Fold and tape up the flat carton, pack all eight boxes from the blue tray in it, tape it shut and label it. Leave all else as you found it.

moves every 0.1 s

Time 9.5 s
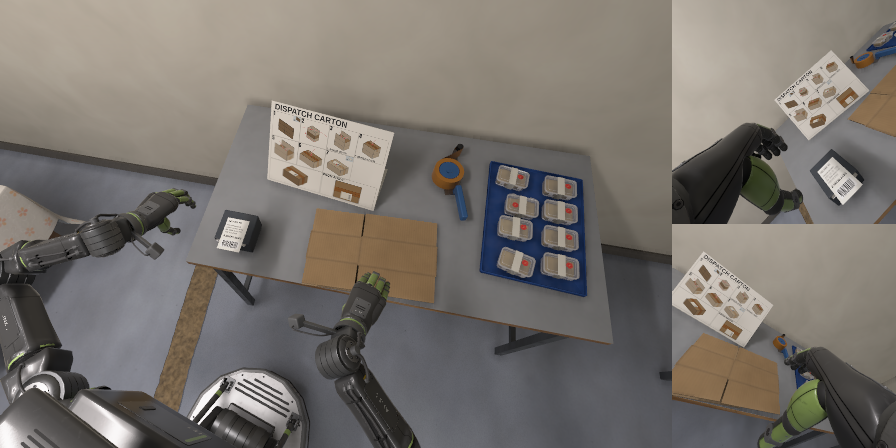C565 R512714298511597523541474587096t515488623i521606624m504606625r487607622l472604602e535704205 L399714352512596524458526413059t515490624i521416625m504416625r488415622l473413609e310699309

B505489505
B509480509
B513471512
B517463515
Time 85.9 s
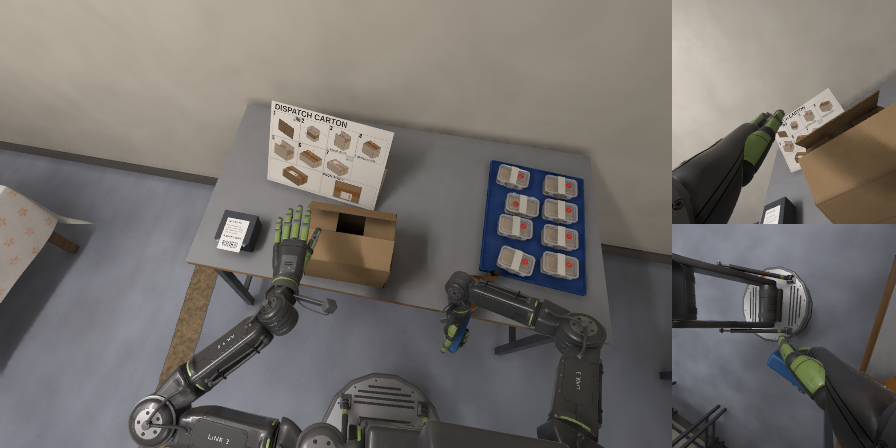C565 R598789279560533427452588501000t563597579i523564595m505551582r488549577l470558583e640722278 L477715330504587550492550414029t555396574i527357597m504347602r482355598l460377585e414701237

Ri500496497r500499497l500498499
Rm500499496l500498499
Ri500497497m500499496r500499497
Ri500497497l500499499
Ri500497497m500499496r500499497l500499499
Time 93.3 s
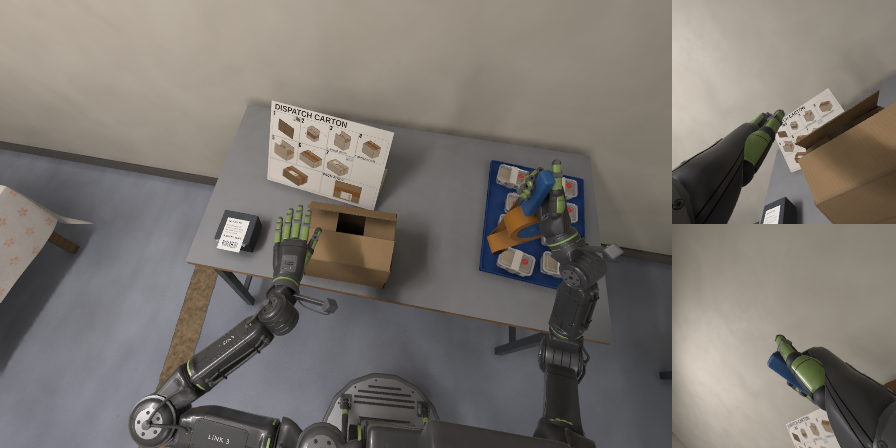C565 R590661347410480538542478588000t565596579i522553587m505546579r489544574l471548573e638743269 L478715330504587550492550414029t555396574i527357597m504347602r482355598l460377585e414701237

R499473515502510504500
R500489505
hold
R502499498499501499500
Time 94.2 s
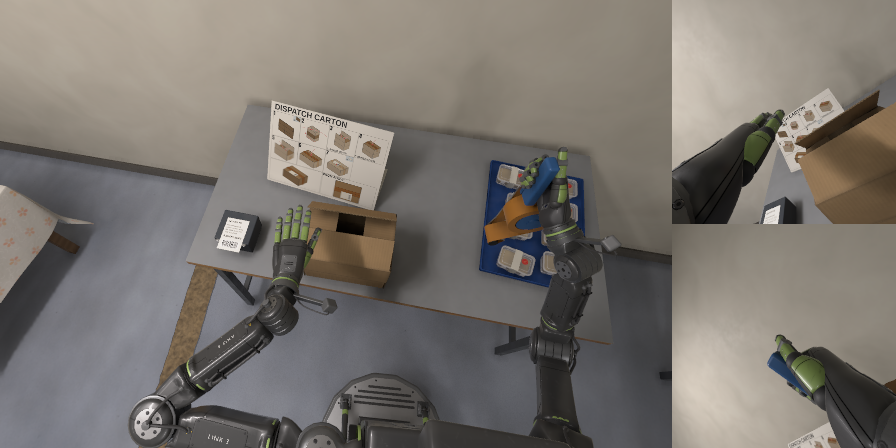C565 R590656350413477544548479585000t565596579i522553587m505546579r489544574l471548573e632741274 L477716330504587550492550414029t555396574i527357597m504347602r482355598l460377585e414701237

hold
hold
hold
hold
B500503500
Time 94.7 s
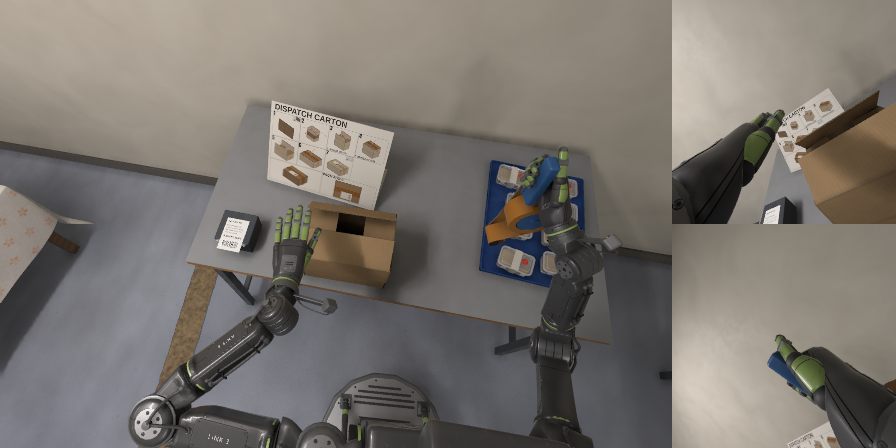C565 R590656350413478544548480585000t565596579i522553587m505546579r489544574l471548573e632740274 L478716330504587550492550414029t555396574i527357597m504347602r482355598l460377585e414701237

B500510499
B500518498
B500526497
R494498499 B500533496
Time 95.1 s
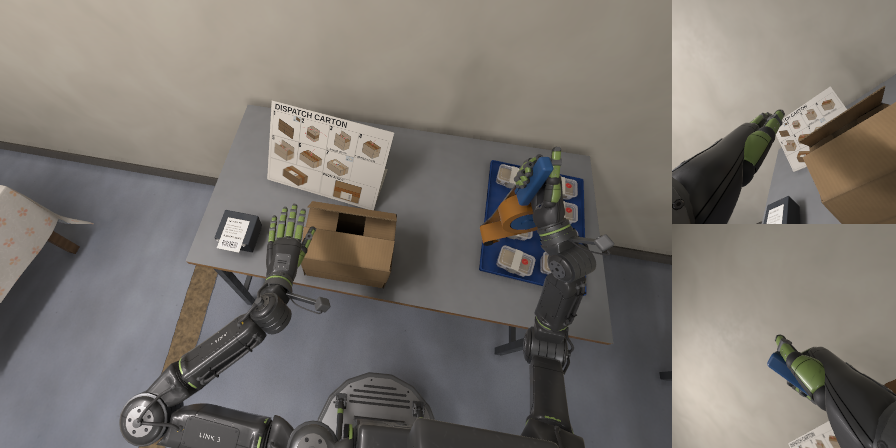C565 R585656350413477544549480585000t565596579i522553587m505546579r489544574l471548573e625740274 L472715331504587550492550414029t555396574i527357597m504347602r482355598l460377585e407701238

B500539495
B500545495
B501550495
B501554494
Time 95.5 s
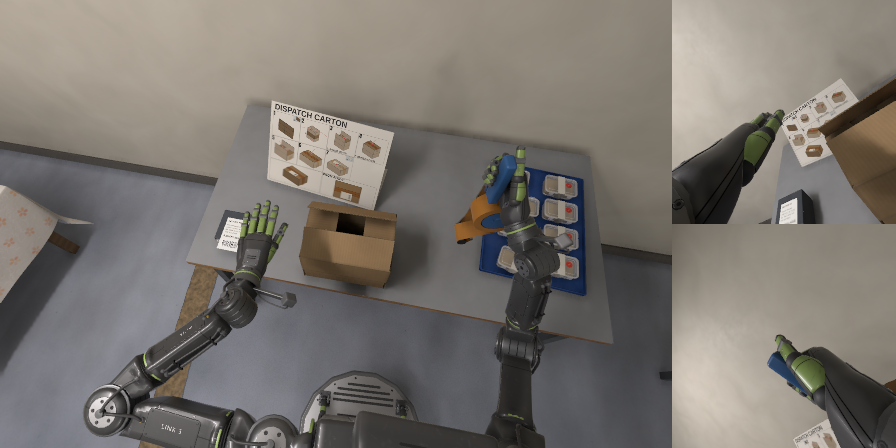C565 R568656352414477546550480584000t565596579i522553587m505546579r489544574l471548573e607741275 L455715333505587550491550414029t555396574i527357597m504347602r482355598l460377585e389701242

B501558493
B500560493
B500561493
B500562493
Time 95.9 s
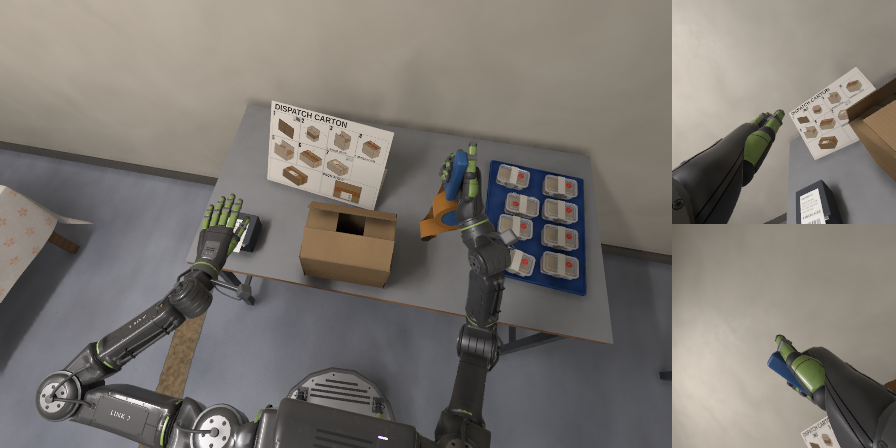C565 R545656354415478547552480583000t565596579i522553587m505546579r489544574l471548573e583741276 L431716338506587550489550414029t555396574i527357597m504347602r482355598l460377585e364701248

B501561493
B501559493
B501557494
B500554494
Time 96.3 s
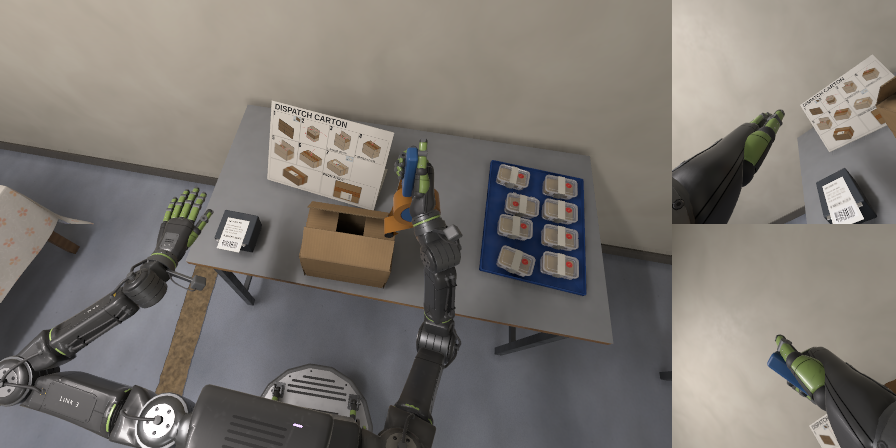C565 R521656357416478549553480582000t565596579i522553587m505546579r489544574l471548573e559741278 L408716343508587549487550414029t555396574i527357597m504347602r482355598l460377585e339701255

B500549494
B500544495
B501537496
B501531497
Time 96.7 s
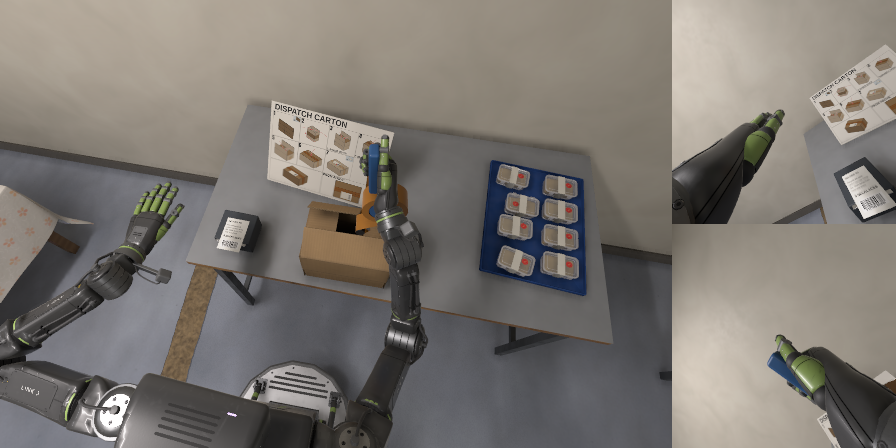C565 R504656359417478550555479581000t565596579i522553587m505546579r489544574l471548573e541741279 L390716347508587549486550415029t555396574i527357597m504347602r482355598l460377585e320701260

B500524497
B500516498
B500508499
hold
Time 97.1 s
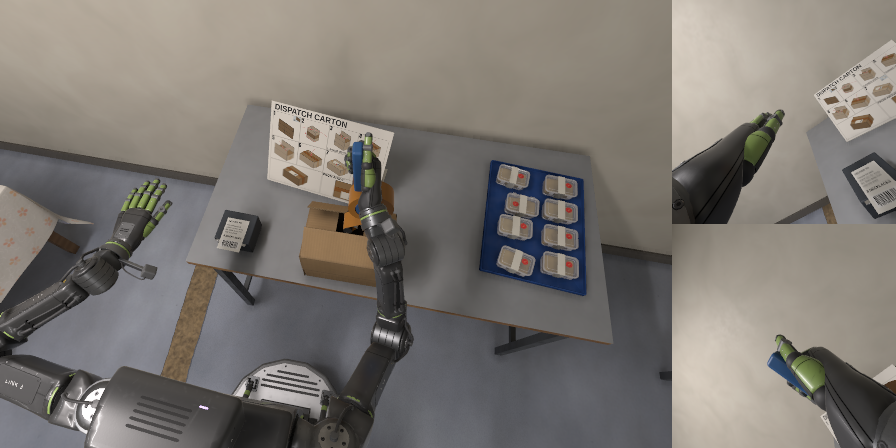C565 R497656360417478551555480581000t565596579i522553587m505546579r489544574l471548573e534741280 L383716349509587549485550415029t555396574i527357597m504347602r482355598l460377585e313701262

hold
hold
hold
hold
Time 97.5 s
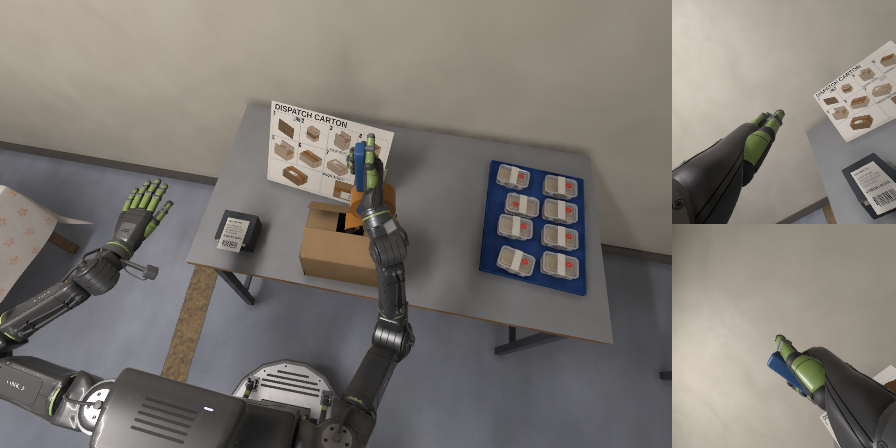C565 R498657360417478551555480581000t565596579i522553587m505546579r489544574l471548573e533741280 L384715349508587549485550415029t555396574i527357597m504347602r482355598l460377585e313701262

hold
hold
hold
R509497497 L522502502500503500500
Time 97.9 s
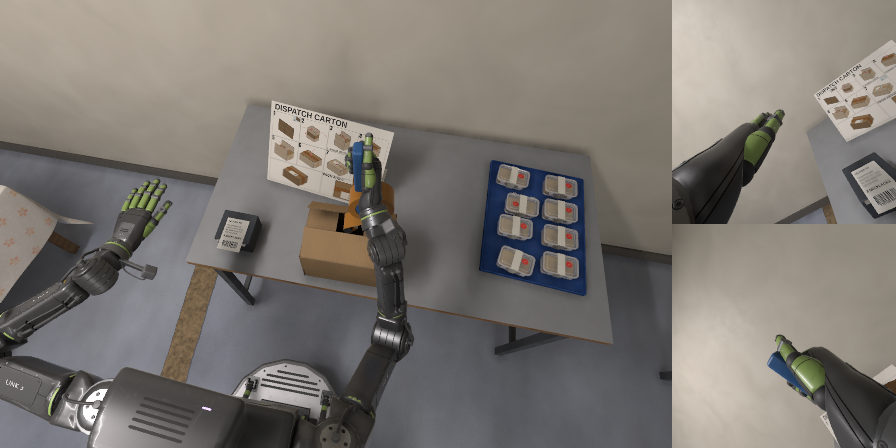C565 R498656360417478551555480581000t565596579i522553587m505546579r489544574l471548573e533741280 L384716349509587549485550415029t555396574i527357597m504347602r482355598l460377585e313701262

R516496496500500498500 L542505505500506500500
R520496496499500497500 L551507507499507501500
R520496496499500497500 L550507507499507501500
R518494494 L549507506500507500500
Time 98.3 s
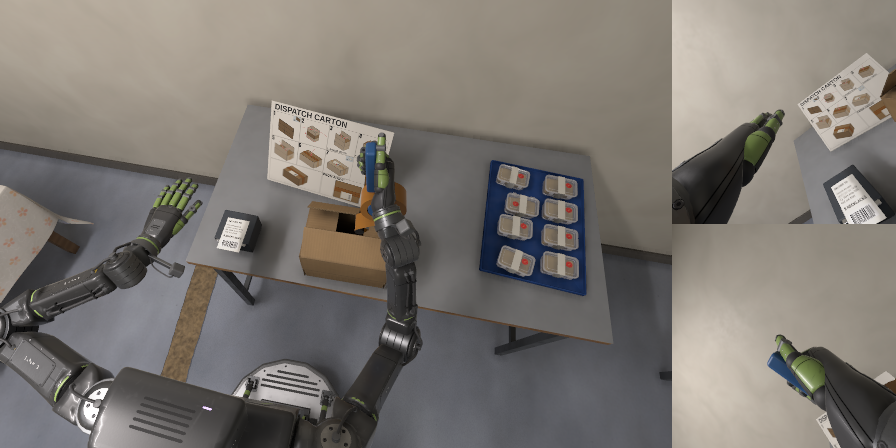C565 R505656359417480551555479581000t565596579i522553587m505546579r489544574l471548573e539739278 L404719352513587547477549416029t555396574i527357597m504347602r482355598l460377585e321704280

R517494494500500498500 L548506506500507500500e527505540
R517495494500500497500 L548506506500508500500
R518495495499500497500 L548506506500507500500
R518495495 L548507506500507500500
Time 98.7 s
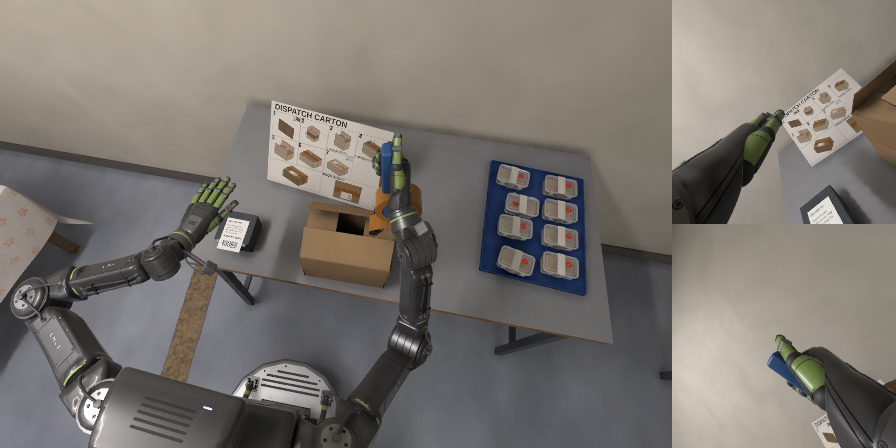C565 R513654357416481551554478581000t565596579i522553587m505546579r489544574l471548573e544736275 L425722355518588545468548419029t555396574i527357597m504347602r482355597l460377585e334707297

R518495496500500498500 L549507506500507500500
R517495496500500497500 L548506507500507500500
R517494495 L548506507500507500500e536502524
R517495495499500497500 L547506506500508500500
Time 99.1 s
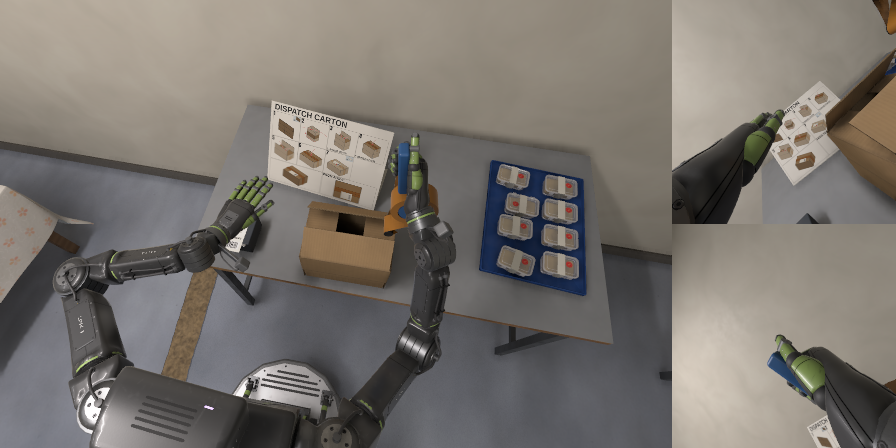C565 R521653356416483551554477581000t565596579i522553587m505546579r489544574l471548573e548734273 L447725358522588542459547422029t555396574i527357597m504347602r482355598l460377585e350709309

R517495495 L547506506500508500500
R518496494499500497500 L546507505500507500500
R520499494500500498500 L543507505500507500500
R526505494500500502500 L538507502500511499500
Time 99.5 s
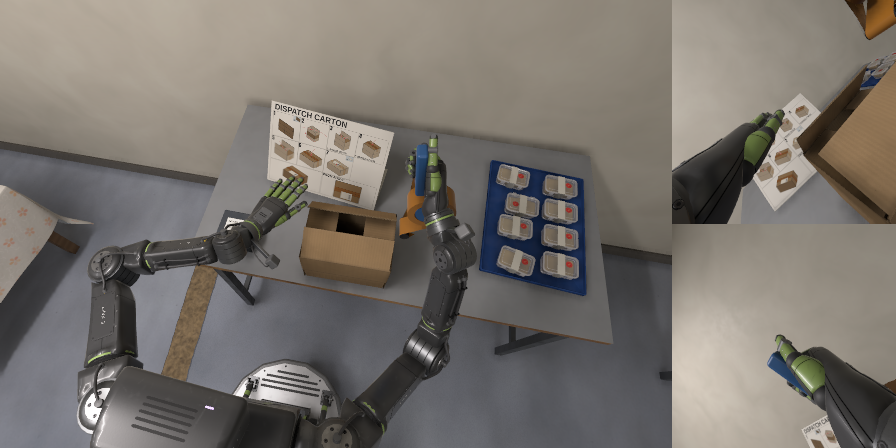C565 R530652354415484551553476581000t565596579i522553587m505546579r489544574l471548573e552732270 L467729361525589539450546427029t555396574i527357597m504347602r482355598l460377585e366711315

R532511493501500506500 L533508500500515499500e518500505
R537515492502500509500 L527508498500517499500
R540518492502500511500 L524507496500518500500
R541520492501500511500 L523509495499519500500
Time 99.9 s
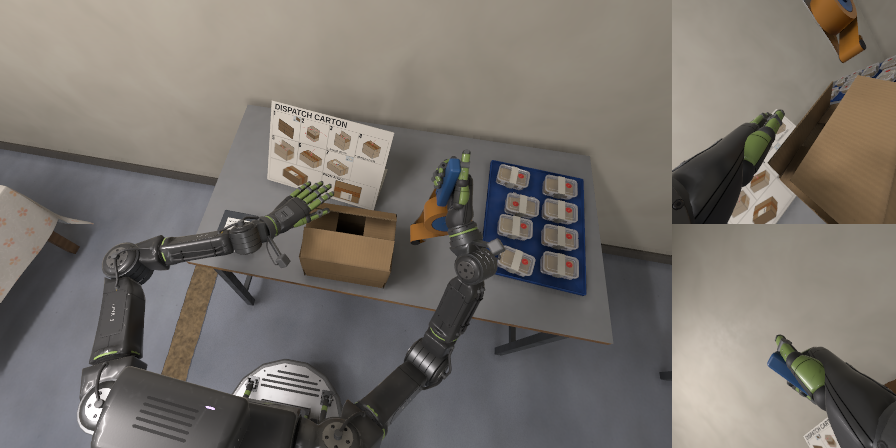C565 R547659351419471551556482581000t565596579i522553587m505546579r489544574l471548573e553739265 L481733360533589531433545441029t555396574i527357597m504347602r482355597l460377585e373711317

R538519492501500510500 L522508496499518499500
R523511494501500506500 L513503498500511499500
R506502497
hold
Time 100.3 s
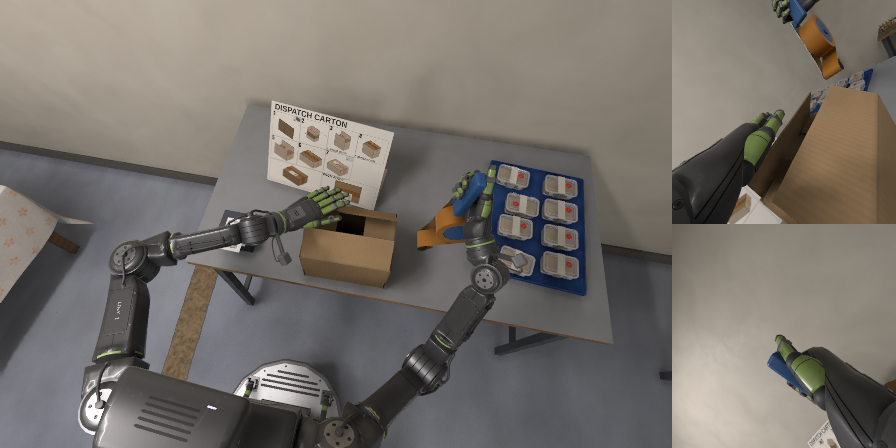C565 R558665349422462550558487580000t565596579i522553587m505546579r489544574l471548573e552743262 L489736359538589524424545453029t555396574i527357597m504347602r482355597l460377585e376710318

hold
hold
hold
R499497499
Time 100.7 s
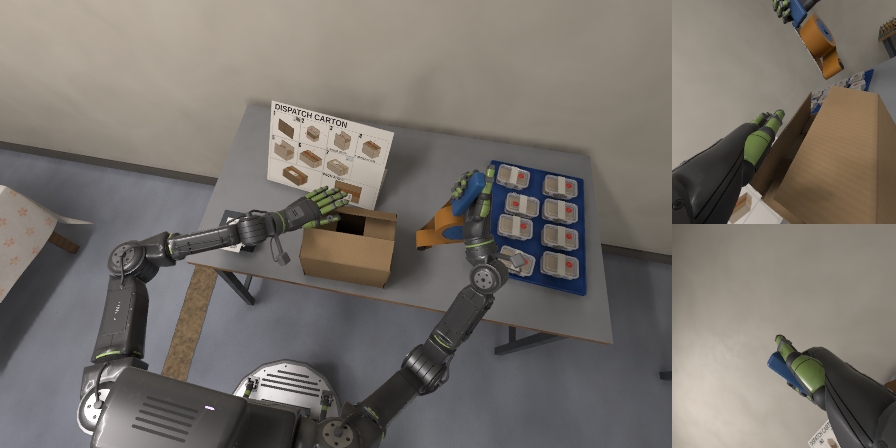C565 R558665349422462550558487580000t565596579i522553587m505546579r489544574l471548573e552743262 L488735359538589524424545453029t555396574i527357597m504347602r482355597l460377585e376710318

R497496499
hold
hold
hold
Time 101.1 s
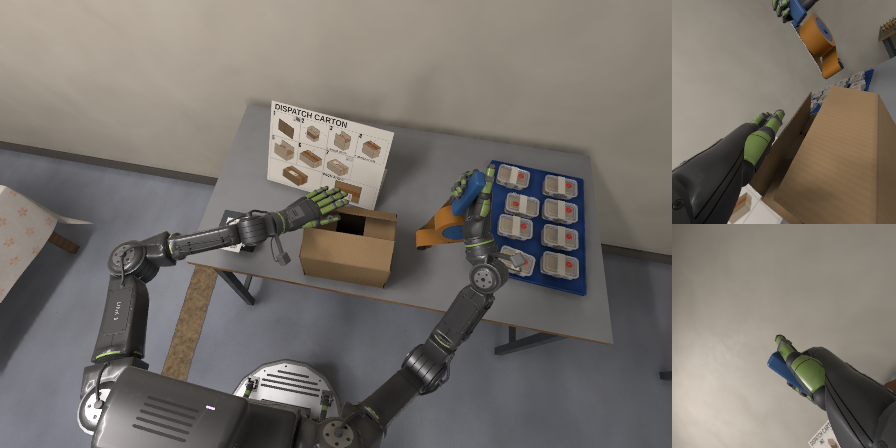C565 R558664349422462550558487580000t565596579i522553587m505546579r489544574l471548573e552742262 L488735359538589524424545453029t555396574i527357597m504347602r482355597l460377585e376710318

hold
R500507496501502500500 L505505505500486501500
R501517494503504500500 L511509513500472501500
R502522493503504500500 L516509516501466500500
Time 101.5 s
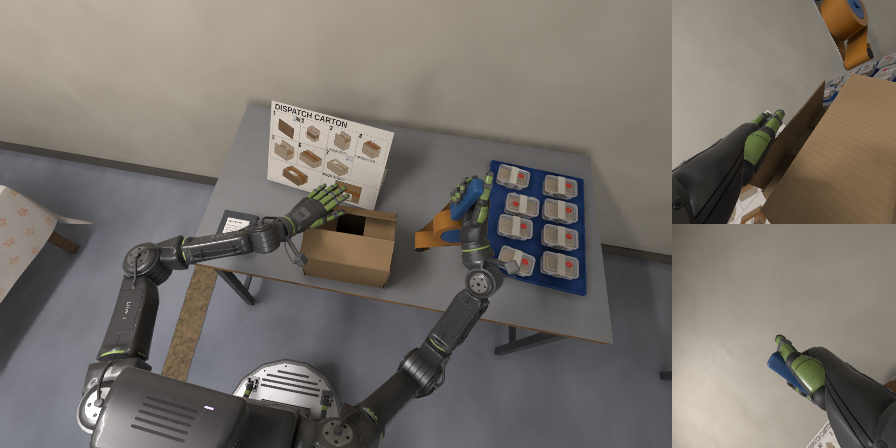C565 R558669348425460552561485578000t565596579i522553587m505546579r489544574l471548573e550746260 L491738363530590532439544434029t555396574i527357597m505347602r482355597l460377585e383714318

R502521493503504500500 L515509516501466500500
R500521494503503500500 L511512511501471500500e546509496
R499521496502503501500 L506515505502478500500e537507495
R497520497502501501500 L501519498502487500500e521510495
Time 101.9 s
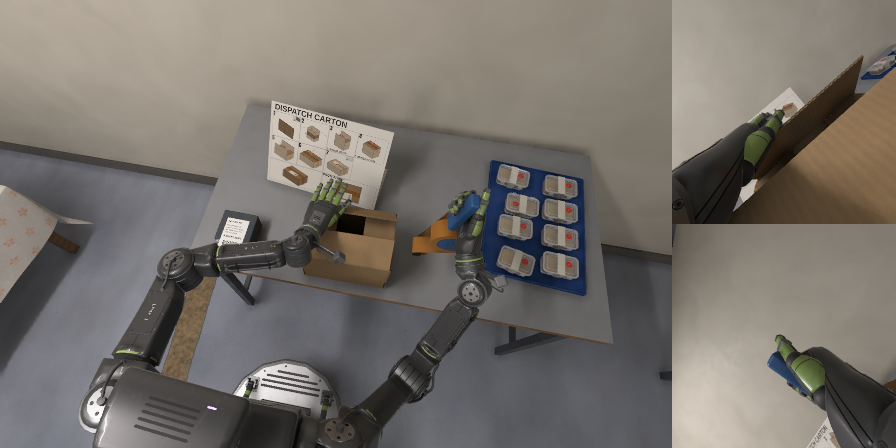C565 R560680346428456554565484574000t565596579i522553587m505546579r489544574l471548573e544755257 L495744367516589542468545417029t555396574i527357597m505347602r482355597l460377585e401719317

R497519498501500502500 L498522493
R498519500500500502500 L497525493
R497516500500500501500 L498527495t500501501
R497515500 L498526496
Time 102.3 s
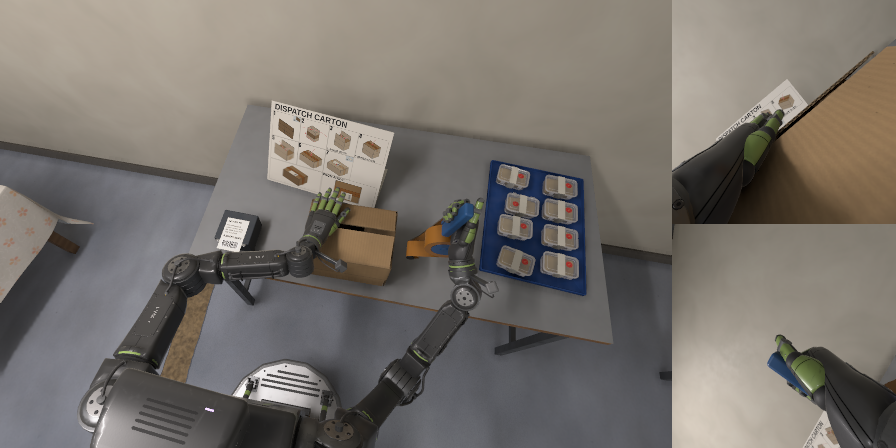C565 R559688346429454554566485574000t565596579i522553587m505546579r489544574l471548573e539760255 L495754365516589543470546416029t555396574i527357597m505347602r482355597l460377585e402724315

R497513500500500501500 L498524497
R497512500 L498523497t500500501
R497511499500500501500 L498521497t502501501
R498506499 L498515498t500500501e502504498
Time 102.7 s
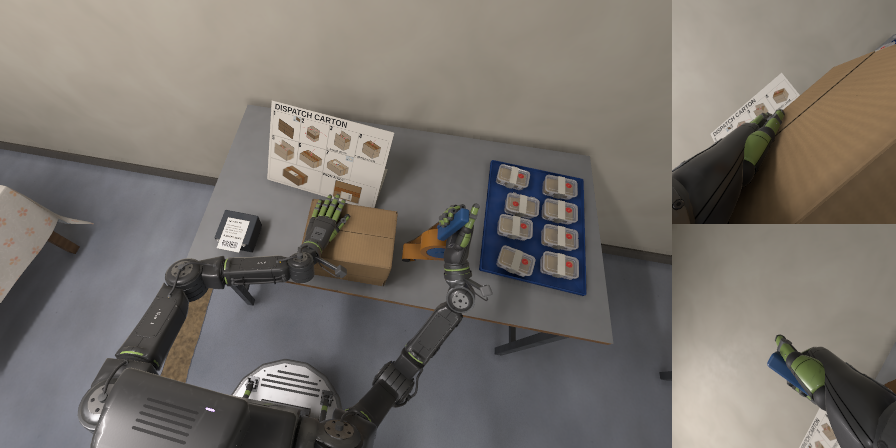C565 R559694346431452554566487574000t565596579i522553587m505546579r489544574l471548573e535763254 L495761364516589543470546416029t556396574i527357596m505347602r482355597l460377585e402729313

Lt500501501i500501501
hold
R498498500 Lt499500501
L497507500t498500502i500501502
hold
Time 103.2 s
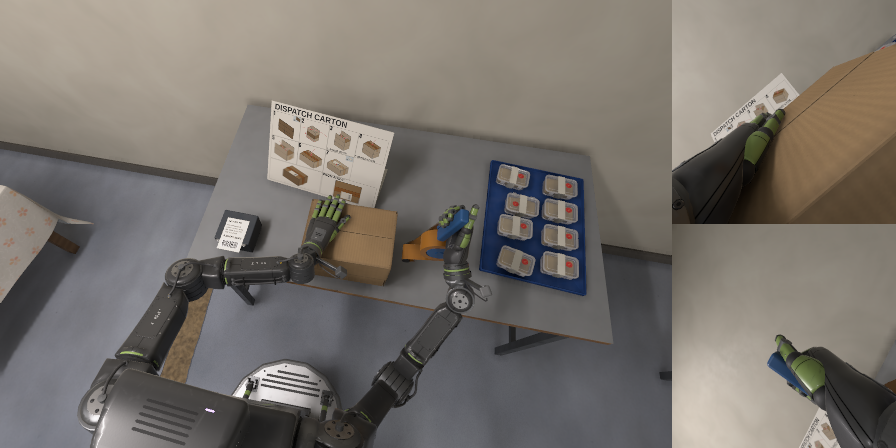C565 R559694346431452554566487574000t565596579i522553587m505546579r489544574l471548573e535763254 L495761364516589543470546417029t556396574i526357596m505347602r482355597l460377585e402728314

R497498500 Lt498500502
R497498501 Li501501501
Lt498501502
Lt497501502
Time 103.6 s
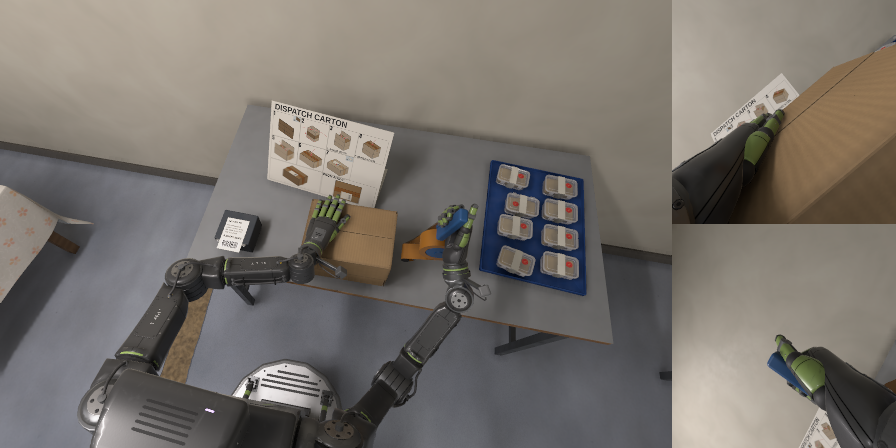C565 R558694346431452554566487574000t565596579i522553587m505546579r489544574l471548573e534763254 L495761364516589543470546417029t555395574i527356597m505347602r482355597l460377585e402728314

Lt500502502
hold
Lt502502502l499501500
R495498501 Lt503502502i499500501
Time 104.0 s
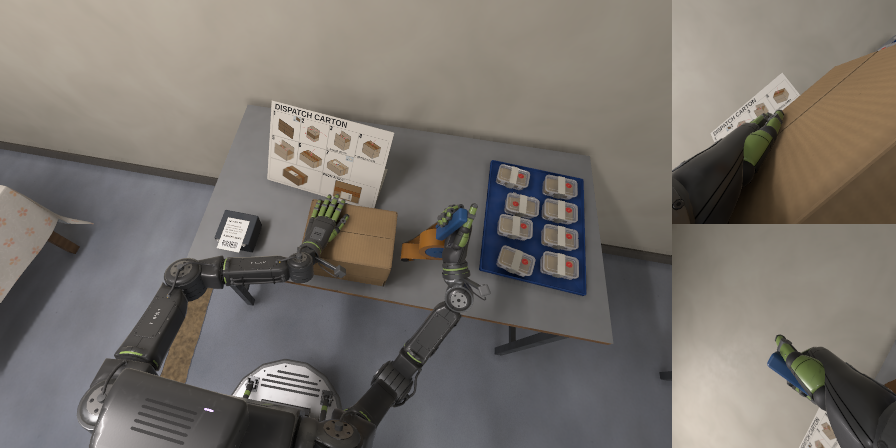C565 R558694347431452554566487574000t565596579i522553587m505546579r489544574l471548573e534763254 L495761364517589543470546416029t554396574i528357597m505347602r482355597l460377585e402728314

R488498505 Ll499501501
R483498507 Ll500501500
R483497506 Lt500501502i499503503
R485498503500501499500 Li499504504l500502502
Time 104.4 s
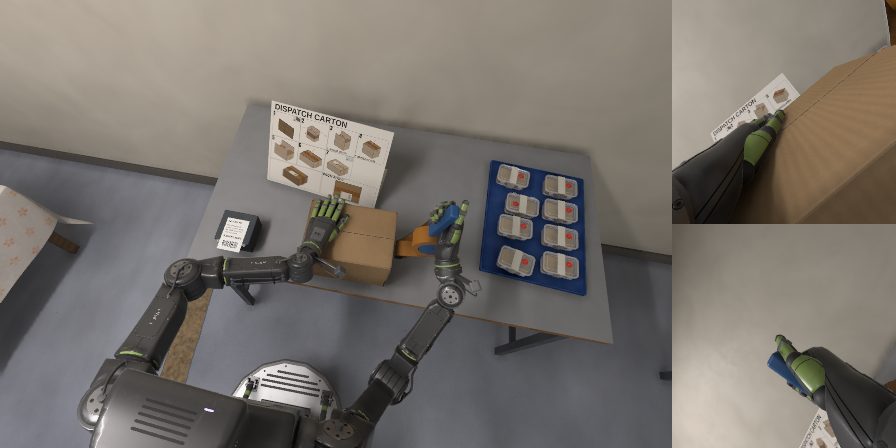C565 R553694349431452554566487574000t565596579i522553587m505546579r489544574l471548573e532764255 L495761364517589543470546417029t555396574i527356597m505347602r482355597l460378584e402728314

R487498502 Li499503503
R491498501 Li500500499l500501502
Ri500498496l500499498
R496498500m500499495r500500496 Ll501501502
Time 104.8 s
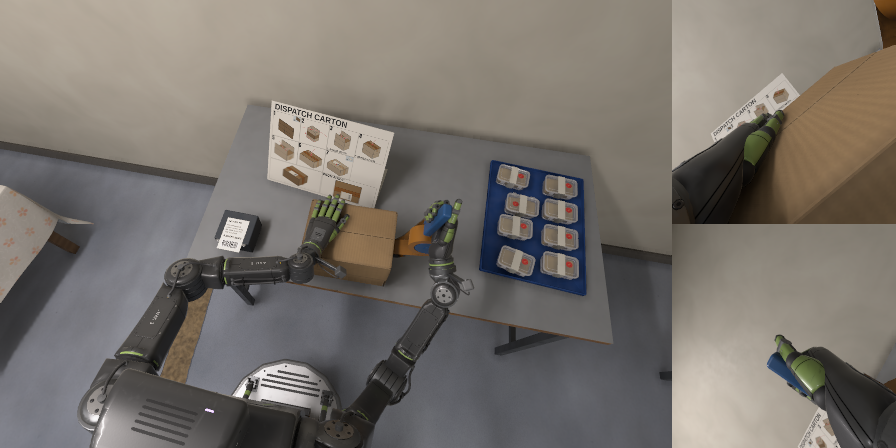C565 R550694350430453554567485573000t566595579i522553587m505546579r489544574l471548573e531765255 L495761364517589543470547417029t554396575i526357597m505347602r482355597l459378585e402729314

Ri500498496 Lt502501501i500501501
Ri500498496 Li501500500
R496497500i500498496r500500496 Ll501501501
R492497501 Lt501502502
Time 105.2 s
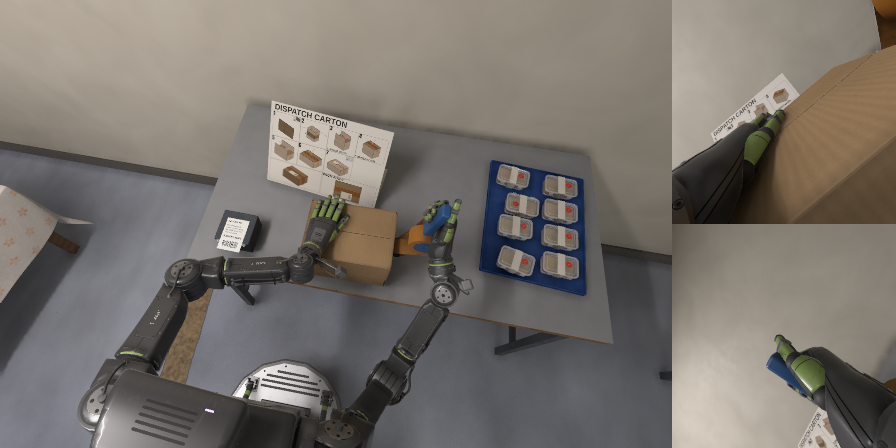C565 R549694350430453554567485573000t566595579i522552587m505546579r489544573l471548572e531765255 L495761364517589543470546417029t556396574i527357596m505347602r482355597l460377585e402728314

R491498501i500498496 Lt502502502
Ri500498496r500500496 Lt502502502i500500501
Ri500498496l500499498
Ri500498496
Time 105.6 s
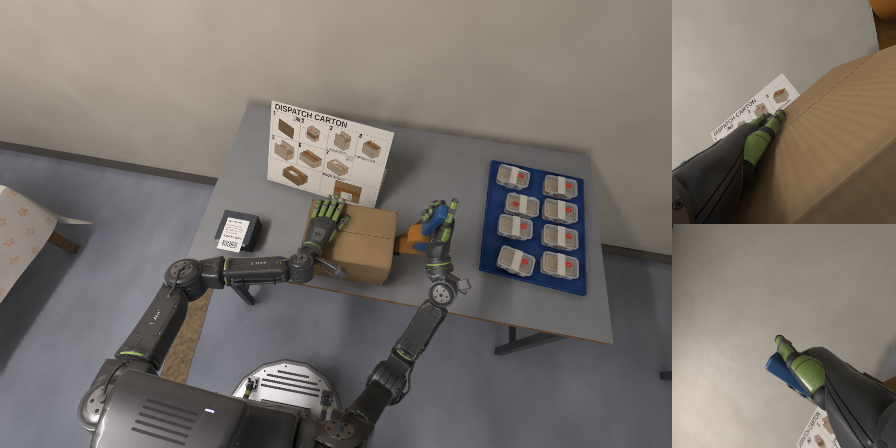C565 R548694350429455555566485573000t565595580i522550586m505545578r489543573l471547571e531765255 L495761364517589543470546417030t556396575i527356596m505347602r482355597l460377585e402728314

Ri500498496m500500495
R498494500501500504500r500500496 Lt501501501i500500499
R500486499501500505500i500498496 Ll501501502
R498481499501500504500m500500495 Li500501500
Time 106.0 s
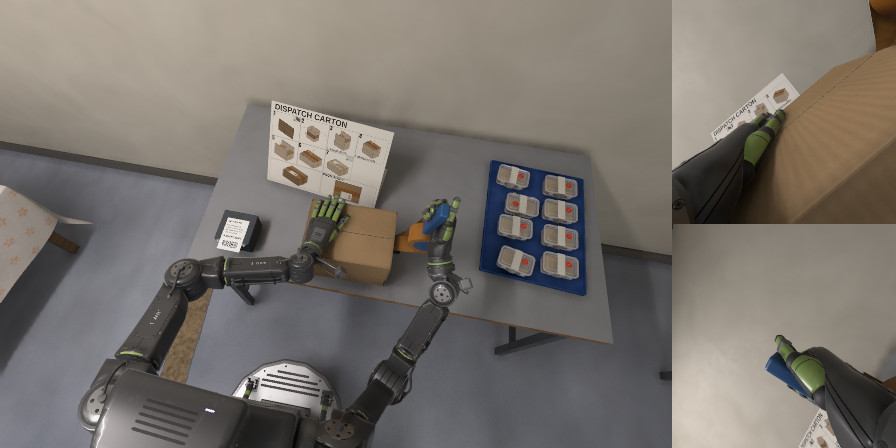C565 R549691349430454554567485573000t565595580i522549585m505545578r489543573l471547571e532764255 L495761364517589543470546417029t556396574i527356596m505347602r482355597l460377585e402729314

R491481501500500501500i500498496 Li500500501
R486483502500500498500m500500495 Lt500501502
R482484502500500497500i500498496
R480486503499500496500m500500495 Li500501500
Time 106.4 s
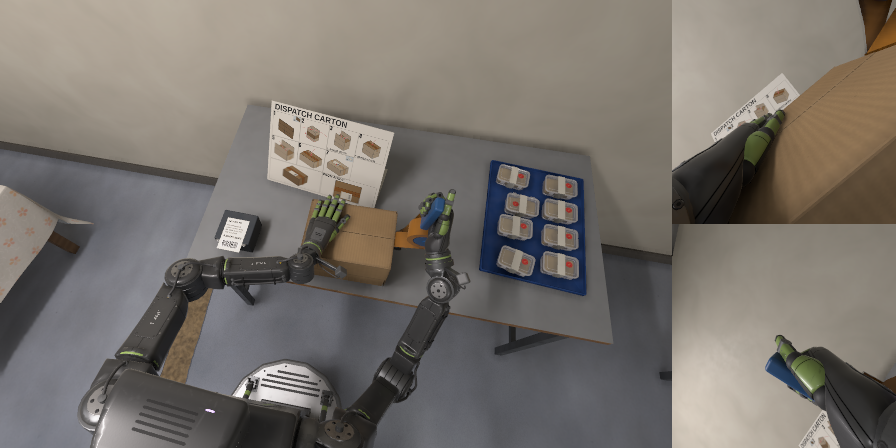C565 R543685350427460555565481573000t565595580i522549585m505544578r489543573l471547571e535762257 L495761364517589543470546417030t556396574i527356597m505347602r482355597l460377586e402728314

R479488504499500495500i500498496r500500496 Lt502502501i500501501l501502502
R479489504499500495500 Li500499499
R478491503499500495500m500500495 Lt501502502i500501500
R478493503499500495500i500498496 Lt501501502i500501501l500501500
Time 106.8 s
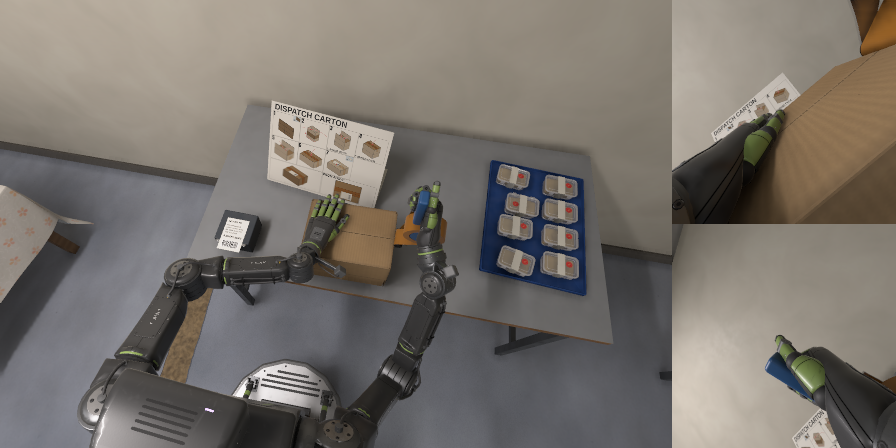C565 R535682352423471556563475574000t565596580i522548585m505544578r489542572l471547571e538759258 L495761364517589543470546417030t556396574i527357597m505347602r482355597l461377586e401728314

R478496503499500494500 Lt500501502l499501500
R477498504498499494500
R478499504498500494500i500498496m500500495 Ll499500501
R478501504499500494500 Ll499499500
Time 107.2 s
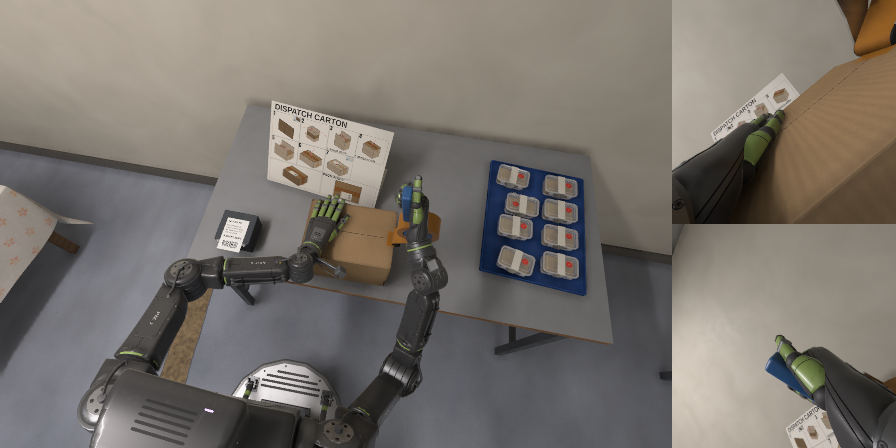C565 R526682354420482556559469574000t565596580i522547584m505543577r489542572l471547571e539757260 L495761364517589543470546417029t555396574i527356597m505347602r482355597l460377585e402728314

R478501504499500493500i500498496 Ll500501501
R479502503499500493500
R480503503499500494500m500500495 Lt501501501l500501501
R479503503499500494500i500498496
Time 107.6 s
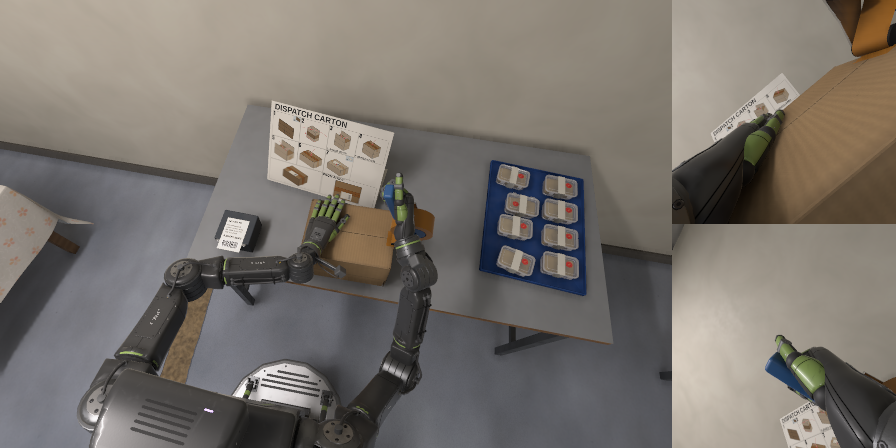C565 R518684355418493557555464575000t565596579i522547584m505543577r489542572l471547571e539756261 L495761364517589543470546417029t555396574i527356597m505347602r482355597l460377585e402728314

R479504503499500494500r500500496l500499498 Ll500501502
R479504503499500494500
R479504504499500494500i500498496m500500495 Ll500501501
R478504504499500495500 Ll500501501
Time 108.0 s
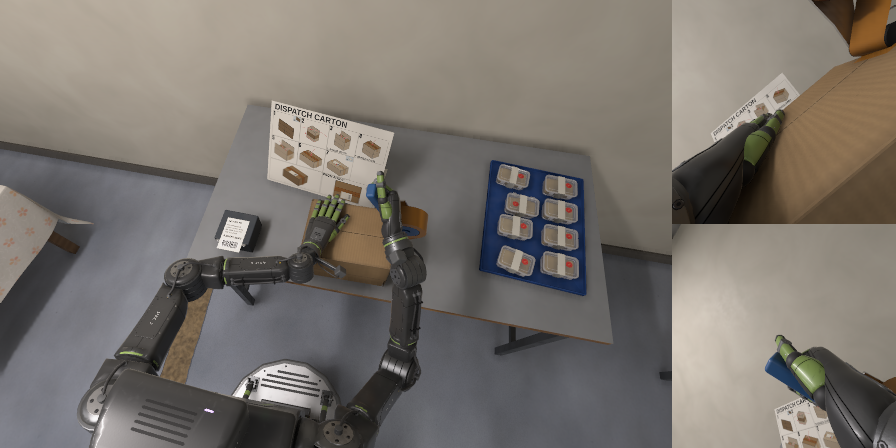C565 R510687357418504557550459576000t565596579i522546583m505543577r489542572l471546570e538755263 L495761364517589543470546417029t555396574i527356597m505347602r482355597l460377585e402728314

R478505503499500495500 Ll500501500
R479506503499499495500i500498496m500500494
R480507504499500496500 Ll500501501
R481508504499500496500i500498496 Ll501502502
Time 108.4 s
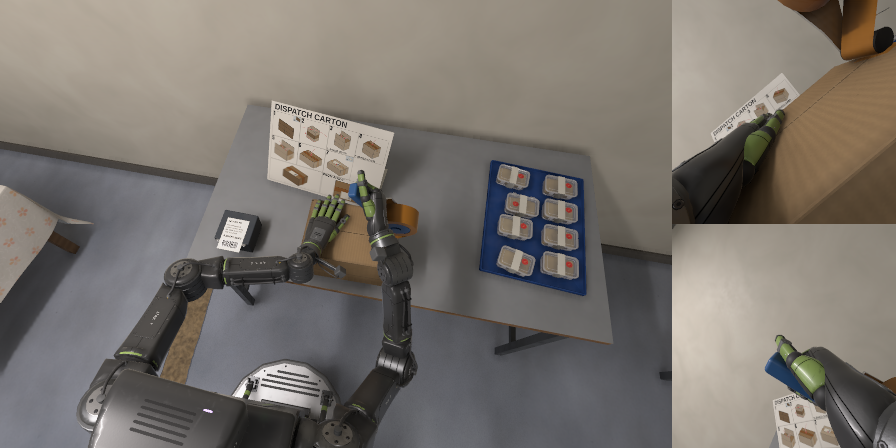C565 R501690358419514556546456577000t565596579i522545583m505543576r489542572l471546570e536755265 L495761364517589543470546417029t556396574i527356597m505347602r482355597l460377585e402728314

R481508503499500495500 Lt501502502
R485506502499500497500 Li499501501
R492502501500500500500i500498496 Ll500501501
Lt500501502
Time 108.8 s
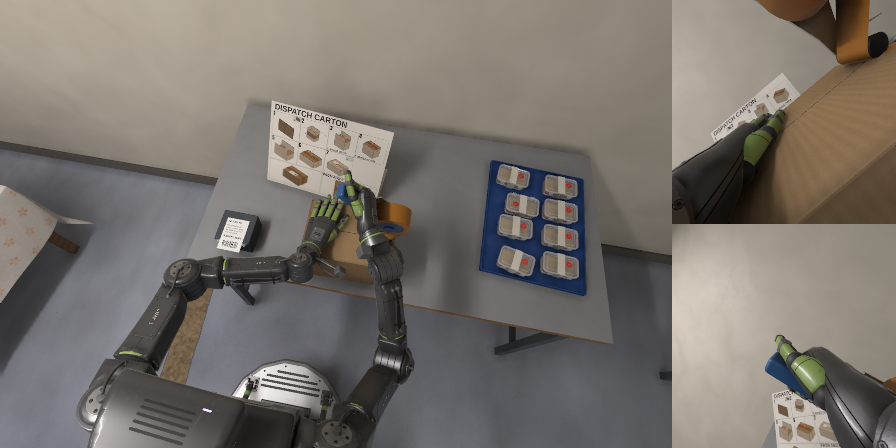C565 R496692359419519556543454578000t565596579i522545582m505542576r489542572l471546570e535755267 L495761364517589543470546417030t556397574i526357597m505347602r482355597l461378585e402728314

Lt502502502i500501500
hold
R493502501500500500500i500498496 Lt500501502
R481506502500500497500 Li500502502
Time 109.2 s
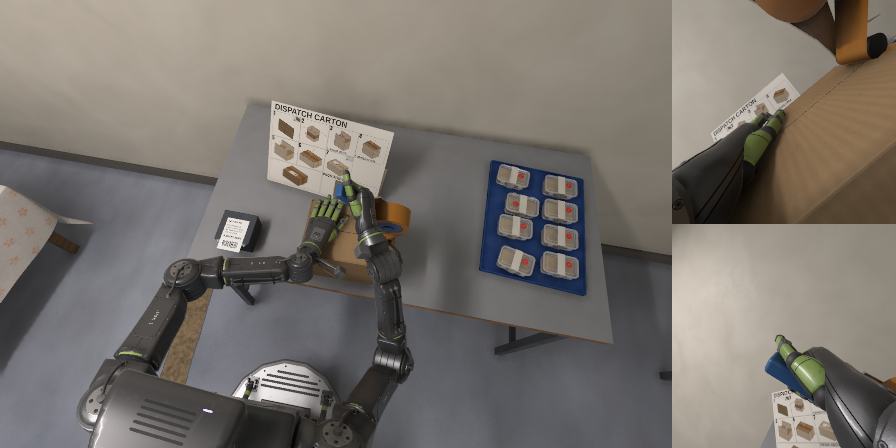C565 R494693359420521556542453578000t565596579i522545582m505542576r489542572l471546570e534755267 L495761364517589543470546417029t556396574i526357597m505347602r482355597l460378585e402728314

R471508503499500496500 Li500501501
R468507504499500496500 Lt500501501
R470505504500500497500 L499502499
R475503504i500498495 L499492499
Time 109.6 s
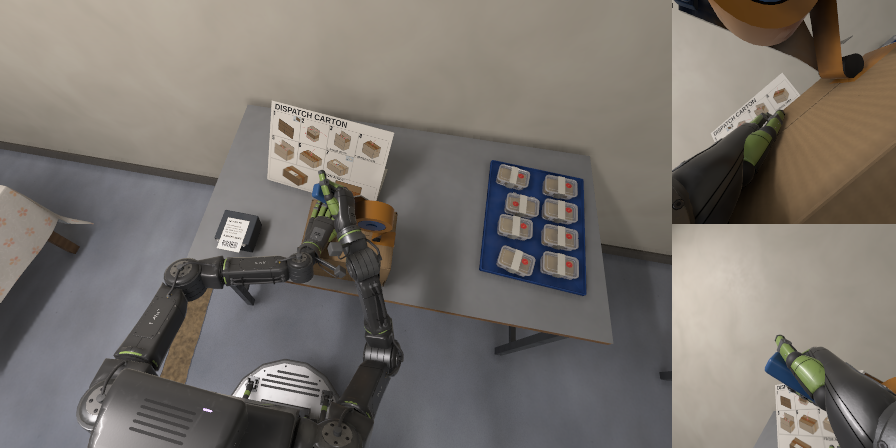C565 R482696361422528556538451578000t565596579i522544582m505542576r489542572l471546570e528755270 L495760364516589543470546416029t556397575i526358597m505347602r482355597l460378585e402728314

R482501502500500501500 L496487489499502502500t499500501l500500502
R490500500 L490487472500506501500t500499500i500500501
R495499498 L485492458500509501500l500499500e473500503
R496499498 L482497452499510500500i500499500e472502501
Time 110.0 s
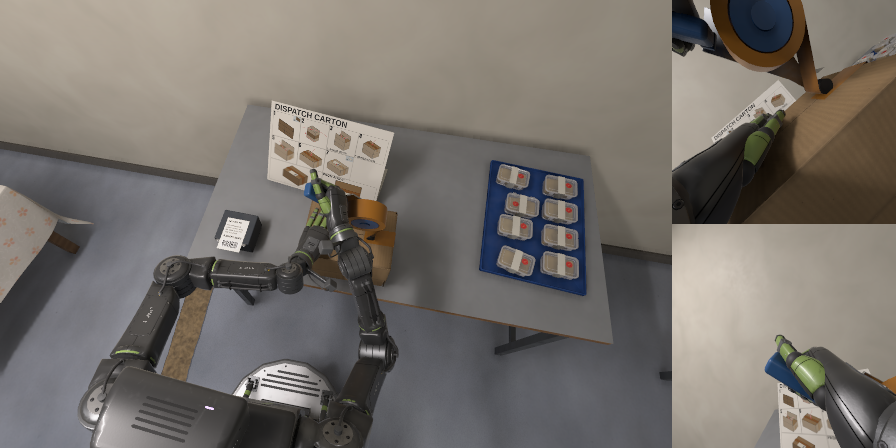C565 R478697362422529556538451579000t565596579i522544582m505542576r489542572l471546570e525756272 L490756351519589541462545420029t556396575i526358598m505347602r482355597l460377586e395728315

R497499499 L482499451499510500500t501500499i500499499l500499499e473504499
R497499500 L482500451499510501500t500500499e476504498
R497499500 L484502455499510501500e480504498
R495499500 L487505463499508501500e484506497
